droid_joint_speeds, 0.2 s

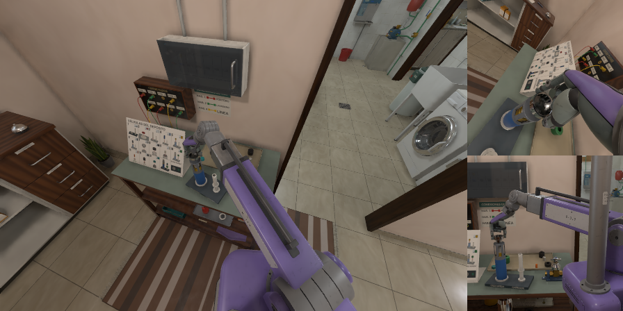R joints -34 98 70 19 -66 -32, 540 412 267, 0 0 -100, 45 89 0, 19, tips -7 20 123, 36 69 123, 6 38 90, -9 33 82, -18 33 73. Torso joints 661. Base. Head 4 49. Camera 34 178 863, 65 4 -76, 7 -100 0

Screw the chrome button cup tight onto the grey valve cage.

[0.00, 0.00, 0.000, 0.00, 0.00, 0.00, 0.97, 0.013, 0.005, 0.000, -0.006, -0.007, -0.001, 0.000, 0.000, 0.000, 0.000, 0.000, 0.000, 0.000, 0.000, 0.000, 0.000, 0.000, 0.000, 0.00, 0.00, 0.00]
